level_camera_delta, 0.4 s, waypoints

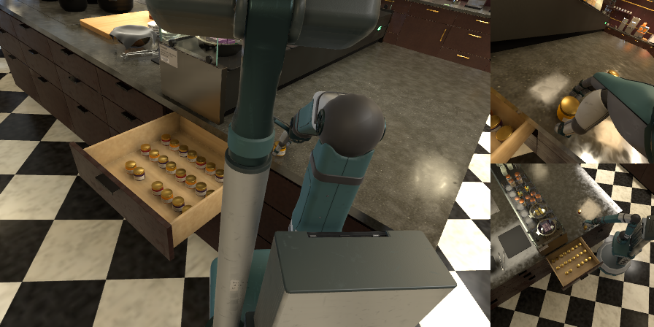R 182 603 852, -34 92 20, 52 0 86, 65, tips 15 7 124, 21 87 126, 4 86 125. Camera 830, 6 63 78, 100 -10 0

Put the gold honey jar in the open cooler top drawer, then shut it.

R500500500500500500487t500507500i500494500m500492500
